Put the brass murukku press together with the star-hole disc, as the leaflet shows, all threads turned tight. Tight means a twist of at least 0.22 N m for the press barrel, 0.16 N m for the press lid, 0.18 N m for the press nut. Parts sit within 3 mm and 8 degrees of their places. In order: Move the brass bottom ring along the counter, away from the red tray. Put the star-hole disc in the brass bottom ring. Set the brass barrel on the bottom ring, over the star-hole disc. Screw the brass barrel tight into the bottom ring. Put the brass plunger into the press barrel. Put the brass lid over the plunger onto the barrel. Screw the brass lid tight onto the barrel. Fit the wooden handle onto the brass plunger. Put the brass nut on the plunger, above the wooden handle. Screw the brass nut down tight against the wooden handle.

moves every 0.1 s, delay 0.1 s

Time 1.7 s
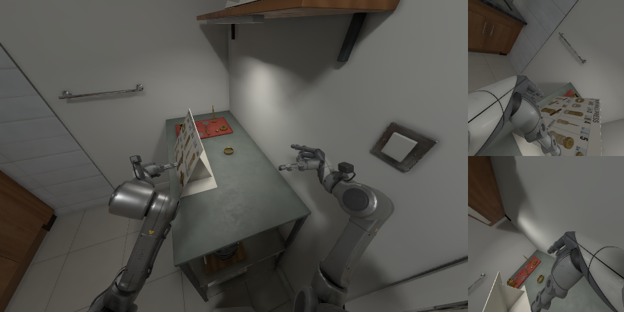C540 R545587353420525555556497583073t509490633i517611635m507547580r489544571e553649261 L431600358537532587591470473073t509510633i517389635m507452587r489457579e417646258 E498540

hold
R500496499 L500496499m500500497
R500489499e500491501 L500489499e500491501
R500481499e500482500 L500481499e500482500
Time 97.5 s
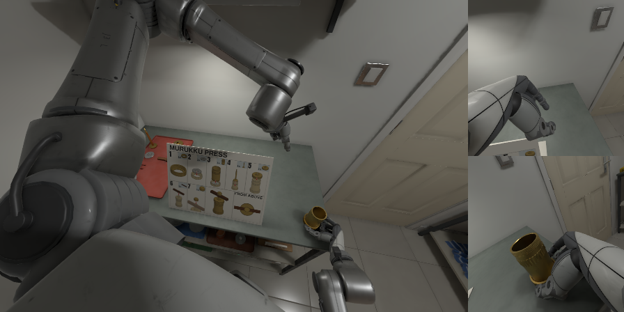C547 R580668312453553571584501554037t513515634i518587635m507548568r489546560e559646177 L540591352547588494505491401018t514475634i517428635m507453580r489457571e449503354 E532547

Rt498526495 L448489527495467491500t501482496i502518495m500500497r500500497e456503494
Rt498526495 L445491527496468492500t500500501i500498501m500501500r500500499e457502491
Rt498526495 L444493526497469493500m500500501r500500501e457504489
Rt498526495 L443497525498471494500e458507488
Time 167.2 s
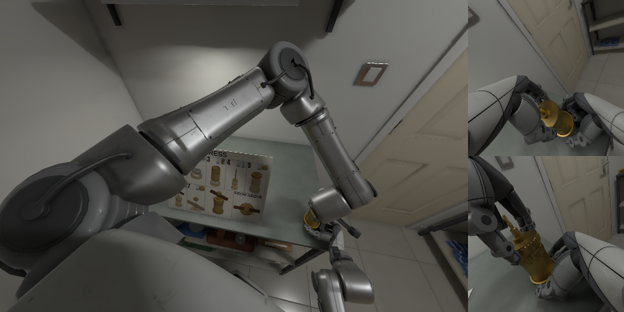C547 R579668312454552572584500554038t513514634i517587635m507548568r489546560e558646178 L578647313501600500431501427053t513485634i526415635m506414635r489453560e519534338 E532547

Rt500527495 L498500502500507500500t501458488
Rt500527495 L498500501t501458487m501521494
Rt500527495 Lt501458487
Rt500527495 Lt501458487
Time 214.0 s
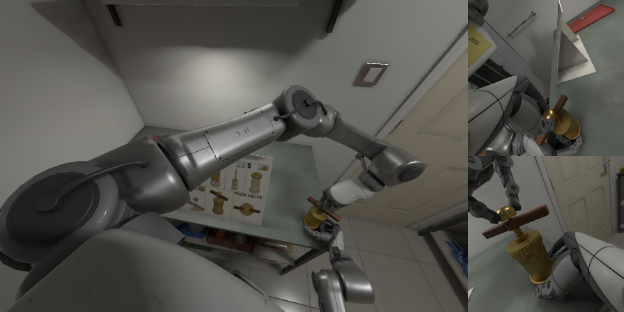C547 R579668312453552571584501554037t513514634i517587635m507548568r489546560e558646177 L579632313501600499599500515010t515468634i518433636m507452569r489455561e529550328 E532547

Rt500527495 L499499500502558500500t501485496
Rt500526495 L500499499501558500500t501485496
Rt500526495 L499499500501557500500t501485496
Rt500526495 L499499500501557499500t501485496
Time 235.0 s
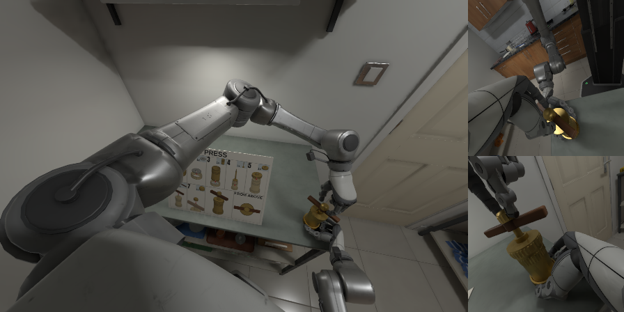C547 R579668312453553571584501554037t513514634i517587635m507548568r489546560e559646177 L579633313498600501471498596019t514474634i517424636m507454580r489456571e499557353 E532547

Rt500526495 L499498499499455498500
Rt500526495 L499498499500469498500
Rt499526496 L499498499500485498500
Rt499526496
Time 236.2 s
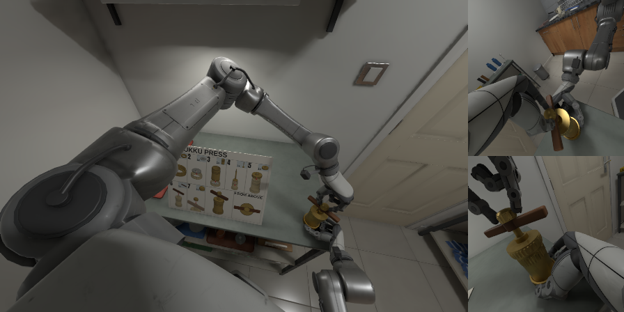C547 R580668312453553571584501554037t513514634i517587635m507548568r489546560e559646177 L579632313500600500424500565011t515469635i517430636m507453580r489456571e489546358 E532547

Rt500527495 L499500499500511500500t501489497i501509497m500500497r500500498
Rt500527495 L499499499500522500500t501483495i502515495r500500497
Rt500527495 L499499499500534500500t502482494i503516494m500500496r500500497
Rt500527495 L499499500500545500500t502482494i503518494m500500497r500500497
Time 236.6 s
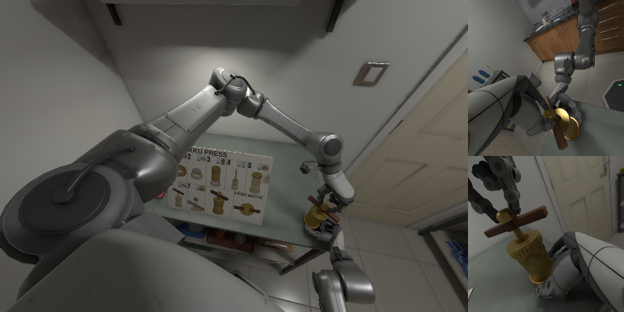C547 R580668312453553571584501554037t513514634i517587635m507548568r489546560e559646177 L579632313500600500442499582009t516467634i516431636m507453578r489456568e490551358 E532547

Rt500527495 L500499500500552500500t501482495m500500497r500500497
Rt500527495 L500499499500555500500t501483495m500500497r500500497
Rt500527495 L500499499500556501500t501483495m500500497r500499497
Rt500527495 L500499499501556501500t501483495m500500497r500499497
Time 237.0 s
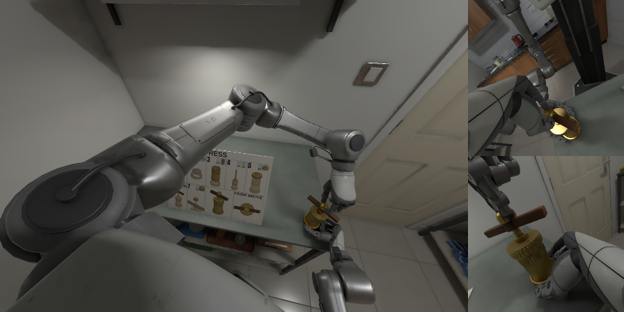C547 R579668312453553571584501554037t513514634i517587635m507548568r489546560e559646177 L579633313501600500514500599008t516466634i516431635m507453574r489456565e503559350 E532547

Rt500527495 L500499499501556501500t501483495m500500497r500499497
Rt500527495 L499498499501556500500t501483495m500500497
Rt500527495 L499498499501556500500t501483495m500499497r500499498
Rt500527495 L499499500502556501500t501483495
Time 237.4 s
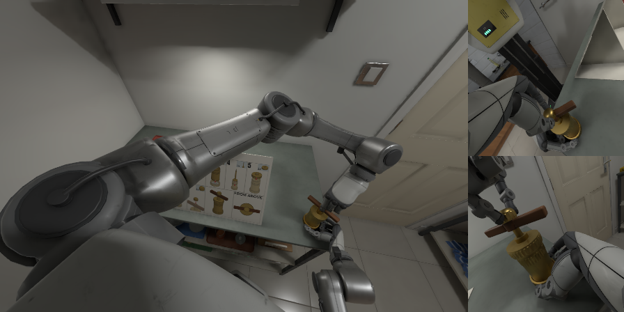C547 R579668312453553571584501554037t513514634i517587635m507548568r489546560e559646177 L579633313501600498582500558008t516467634i516431635m507453570r489455561e521558336 E532547

Rt500527495 L499498500502555501500t501483495m500499498r500499499
Rt500527495 L499498500502555500500t501483495
Rt500527495 L499499500502556500500t501483495e511470485
Rt500527495 L499499500501556500500t501483495
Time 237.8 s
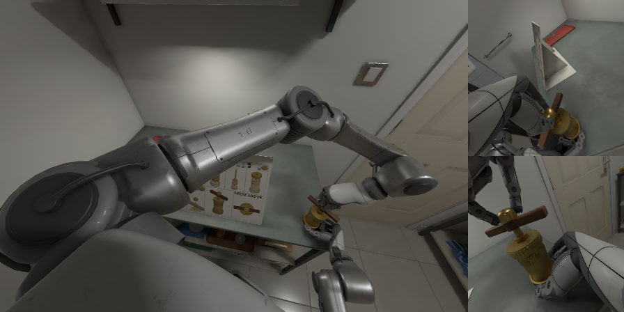C547 R579668312453553571584501554037t513514634i517587635m507548568r489546560e559646177 L579633313500600499596500471009t516466634i516431635m507452567r489454560e531547325 E532547

Rt500527495 L499498500501556500500t501483495
Rt500527495 L499498500501556500500t500483495
Rt500527495 L499499501501555500500t500483495
Rt500527495 L499498500500555500500t500483495
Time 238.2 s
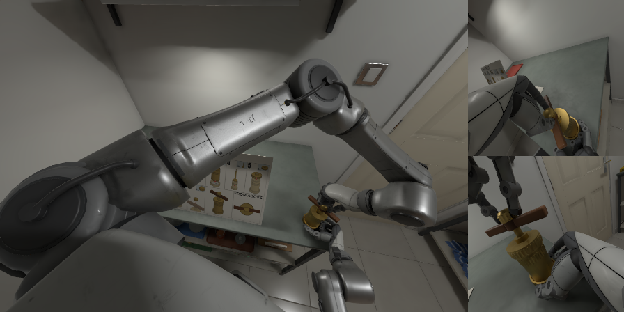C547 R579668312453552571584501554037t513514634i517587635m507548568r489546560e559646178 L579633313500600500553500415009t516466634i516431635m507452567r489454560e531537324 E532547

Rt500527495 L499498500500551500500t500483495
Rt500526495 L498499500500542499500t500483495
Rt500527495 L498499499500529499500t500483495
Rt500527495 L499498500500514500500t500483495
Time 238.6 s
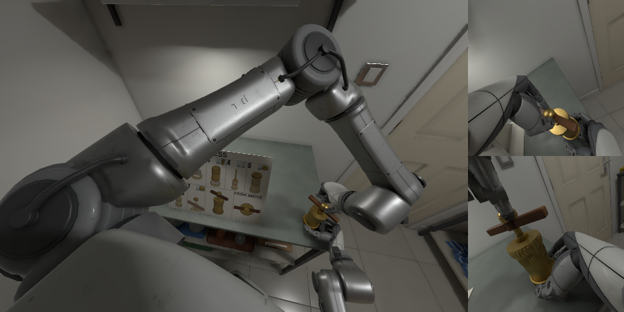C547 R579668312453553571584501554037t513514634i517587635m507548568r489546560e559646177 L579633313500600500487500401009t516467634i516431635m507452567r489454560e527526327 E532547

Rt500527495 Lt500483495
Rt500527495 Lt500483495
Rt500527495 Lt500483495
R499499500500500500500t500527495 Lt500483495
Rt500527495 Lt500483495
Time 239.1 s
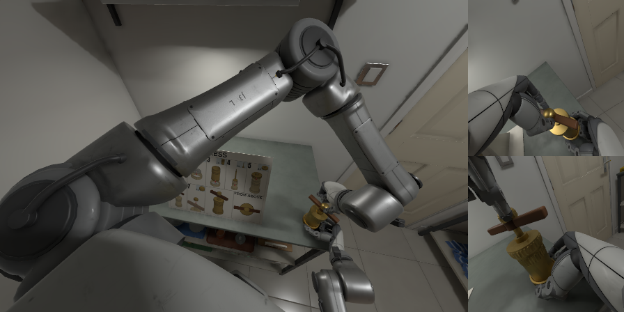C547 R579668312453553571584501554037t513514634i517587635m507548568r489546560e559646177 L579633313499600500480500402009t516467634i516431635m507452567r489454560e525525328 E532547

Rt500527495 Lt500483495
Rt501527495 Lt500483495
R499499499500500500500t501527495 Lt500483495
Rt501527495 Lt500483495
Rt501527495 Lt500483495
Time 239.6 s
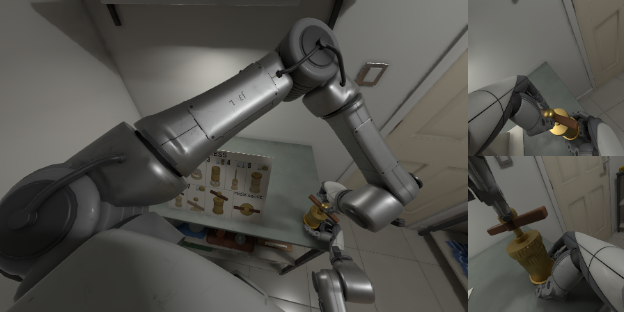C547 R579668312453553571584502554037t513514634i517587635m507548568r489546560e559646177 L579633313500600500480500402009t516467634i516431635m507452567r489454560e525525328 E532547

Rt501527495 Lt499482495
Rt500521497i501479497 Lt499487496i502513496
R499500499501500499500t500507500i500493500 Lt500495499i501505499
R499502499501499498500t500499500i501500500 L499499499500499500500t500501500i500499500
Ri501500500 L499499499500498500500
Rt500499500i501500500 L499499500500495500500t500501500
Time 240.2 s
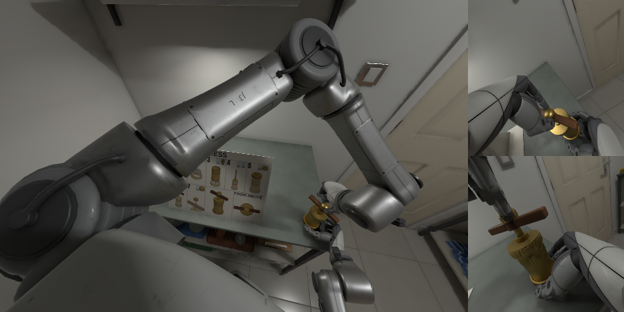C547 R579668312453553571584500555039t513514634i517590635m507548568r489546560e559646177 L579633313500600500481500402011t515468634i516429636m507452567r489454560e525525328 E532547

Rt500498500 L498499500500487500500i500500499
Rt499496500i500501500 L498499500500477500500t500503500i500498500
Rt499492500i500505500m500499504r500498503 L499500500500463500500t499506499i500494500m500501504r500501503
R500502497t499491500i499505500m500499506r500498505 L500500500500451500500i500495500m500501506r500501506
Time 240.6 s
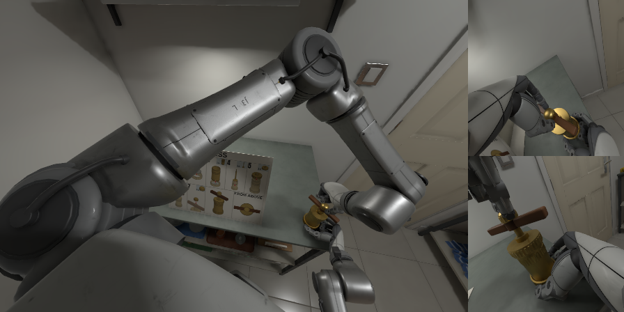C547 R580668312453553571584501555040t512513634i517591635m507548568r489546560e559646177 L579633313500600500507500400015t515471634i516427635m507452567r489454560e527527327 E532547

R503501493501500500500t498490500i499503500m500500506r500498510 L499500499500445500500t500503500i500498500m500500506r500501506
R505498489502500501500t498490500i499500500m500500507r500499509 L499499500501443500500m499500507r500501506
R508493485503500501500t499492500m500500506r500500507 L498499500501444500500m499500506r500501505
R511486481505500502500t500500499r500501507 L498500500500444500500m500501504r500501504
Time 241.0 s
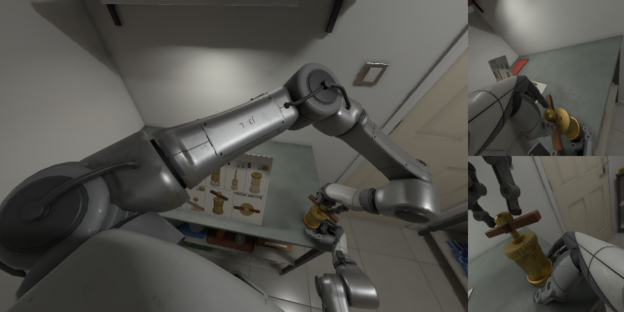C547 R581667309453551572584501554052t511503634i516595635m507547577r489543570e560645175 L579633313500600500577500436020t514475634i516424635m507453576r489455568e531539324 E532547

R513478480506500503500t501504500m500500502r500500502 L498500500500444500500m500500502r500501502
R512472482506500504500r500500499 L498500500500444500500m500500502
R510468485506500504500t500503500r500500497 L498500500500444499500
R507466488506500504500 L498500501500444499500
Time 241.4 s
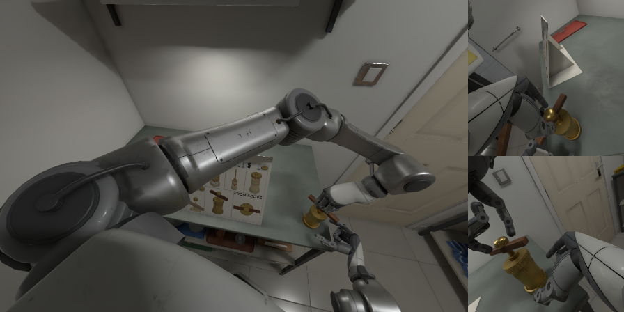C547 R587657301451543576584500554049t511506634i516595635m507547580r489543573e565641166 L579633313499600500599501514020t514475634i516424635m507453580r489457571e530552327 E532547

R504467493506500504500 L497500501500444499500
R502470497506500503500 L497500501499445499500
R500474501506500503500 L497499500499452499500
R497480503506500504500 L498499500499463499500
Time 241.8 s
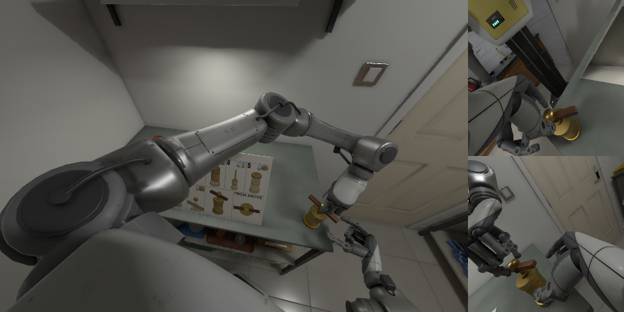C547 R589644299449534579584500554048t512507634i516595635m507547580r489544572e569638161 L579633313499600500559500581020t514475634i516424635m507453580r489457571e519559338 E532547

R496487505505500503500 L499499499500479499500
R495493506504500502500 L499499499
hold
R498498501501500501500
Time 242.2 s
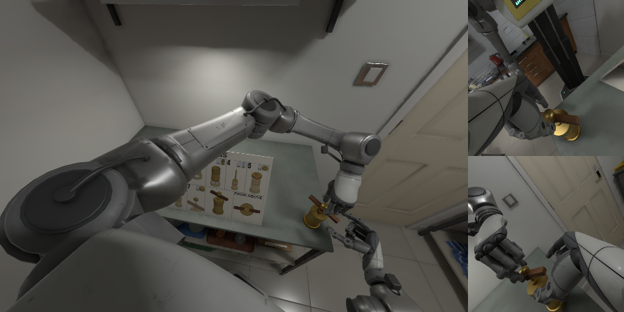C547 R588639301448526581584500554048t512507634i516595635m507547580r489544572e569639163 L579633313499600500536500593020t514475634i516424635m507453580r489457571e512561344 E532547

hold
hold
hold
hold
R499500500
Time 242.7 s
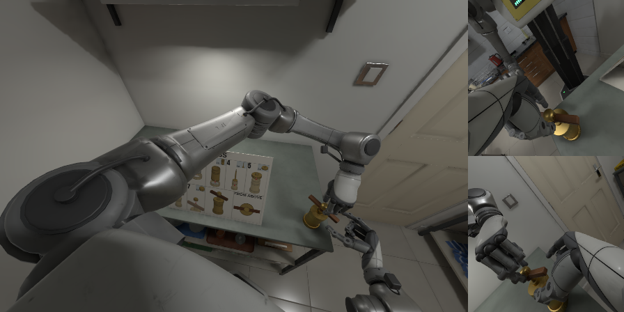C547 R588639301448526581584500554048t512507634i516595635m507547580r489544572e568639163 L579633313500600500536500593020t514475634i516424635m507453580r489457571e511561344 E532547

L498500499
R498500500
hold
L498499500
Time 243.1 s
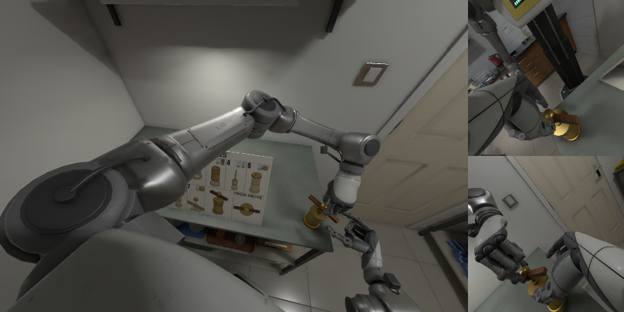C547 R587639302448526581584500554048t512507634i516595635m507547580r489544572e568639163 L579633313500600500536500593020t514475634i516424635m507453580r489457571e511561344 E532547

hold
R499499500t501504500i500497500
Rt501505500i500495500 L498498500
R498499500t501505500
R498498501t501504500i500495500
Rt501504500i500495500 L499498500
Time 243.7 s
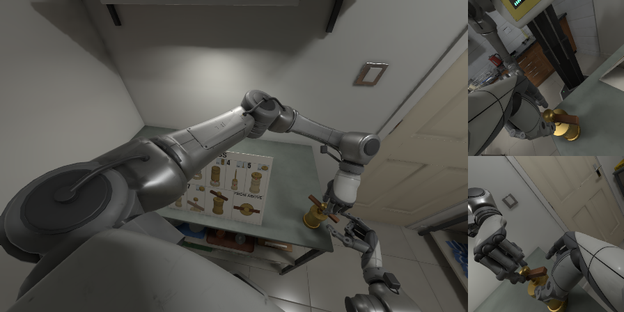C547 R587639302448526581584500554041t512512634i516591635m507547580r489544572e568639163 L578633313500600500536500593020t514475634i516424635m507453580r489457571e511560345 E532547

R498498500500499499500i500495500
R498499500i500495500 L499498500500499500500
Rt500502501i500495500
Ri500495500 L498500500
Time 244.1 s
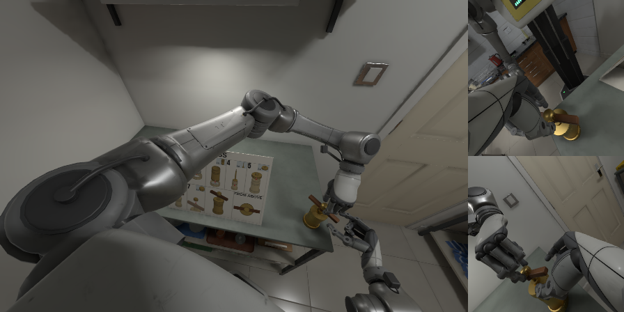C547 R587639302447526581584500555034t513516634i516584636m507547580r489544572e569639163 L579633313500600500536500593020t514475634i516424635m507453580r489457571e511560345 E532547

Rt500502500i500495500
Rt501503500i500495500 L498501500
Rt501504500i500495500 L498502499
Rt501504500i500494500 L498502499
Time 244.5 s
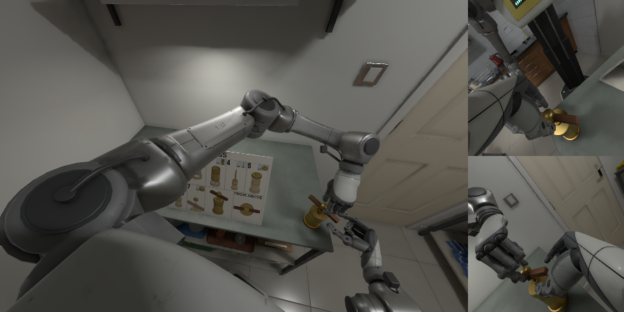C547 R587639302447526581584500555028t513518634i516578636m507547580r489544572e569639163 L579633314500600500535500594020t514475634i516424635m507453580r489457571e511561345 E532547

Rt501505500i500494500
Rt501505500i500494500
Rt501505500i500494500
Rt501505500i500494500
